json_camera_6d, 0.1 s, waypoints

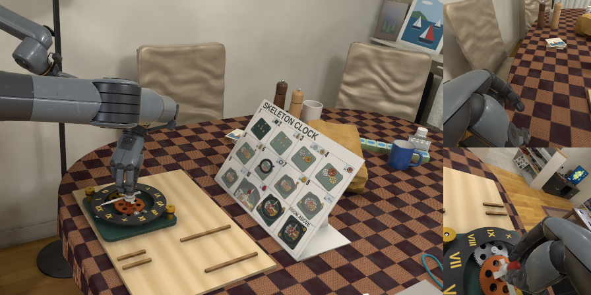R -239 104 1184, -9 90 43, -24 40 -88, 9, tips 17 34 123, 25 60 125, 6 59 125, -13 42 57. L -425 -119 1401, 36 92 14, -38 28 -88, 13, tips 16 -26 123, 25 -67 125, 6 -43 74, -13 -40 67. Base. Camera 736, 11 -89 -44
{"right": {"position": [-0.239, 0.104, 1.184], "rotation": [0.965, 0.185, -0.184, -0.244, 0.398, -0.884], "gripper": 0.009, "thumb": [0.017, 0.034, 0.123], "index": [0.025, 0.060, 0.125], "middle": [0.006, 0.059, 0.125], "ring": [-0.013, 0.042, 0.057]}, "left": {"position": [-0.425, -0.119, 1.401], "rotation": [0.852, -0.262, -0.452, -0.382, 0.278, -0.881], "gripper": 0.013, "thumb": [0.016, -0.026, 0.123], "index": [0.025, -0.067, 0.125], "middle": [0.006, -0.043, 0.074], "ring": [-0.013, -0.040, 0.067]}, "base": [0.000, 0.000, 0.000]}

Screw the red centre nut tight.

{"right": {"position": [-0.241, 0.102, 1.183], "rotation": [0.972, 0.174, -0.161, -0.219, 0.406, -0.887], "gripper": 0.000, "thumb": [0.017, 0.038, 0.122], "index": [0.025, 0.058, 0.124], "middle": [0.006, 0.057, 0.124], "ring": [-0.013, 0.042, 0.057]}, "left": {"position": [-0.426, -0.119, 1.401], "rotation": [0.852, -0.269, -0.450, -0.382, 0.269, -0.884], "gripper": 0.014, "thumb": [0.016, -0.026, 0.123], "index": [0.025, -0.067, 0.125], "middle": [0.006, -0.044, 0.074], "ring": [-0.013, -0.040, 0.067]}, "base": [0.000, 0.000, 0.000]}
